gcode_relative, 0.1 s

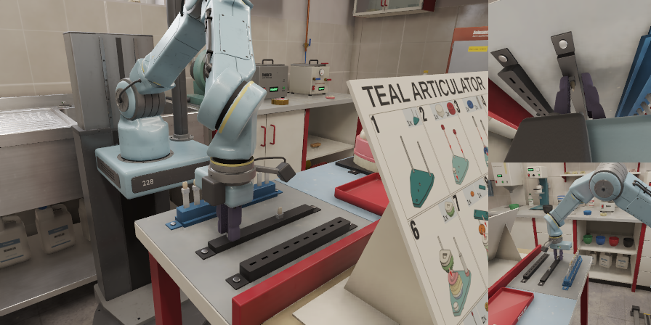R 638 -90 24, 0 -1 -100, -100 1 0, 17. Base. Camera 997 -348 283, -75 58 -32, 61 79 1

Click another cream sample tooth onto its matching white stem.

G91 G1 X0.0 Y0.0 Z0.0 A0.0 B0.0 C0.0 S1.4
